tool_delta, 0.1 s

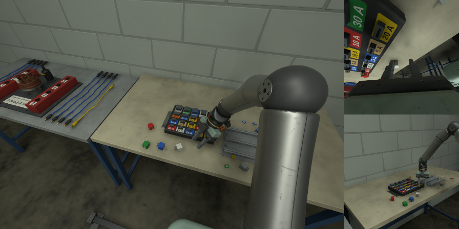R 120 632 434, -49 85 -20, 37 0 -93, 40. Base. Camera 688, 0 71 70, 100 0 0

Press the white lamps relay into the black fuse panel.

R485495500501500501500 B500500500
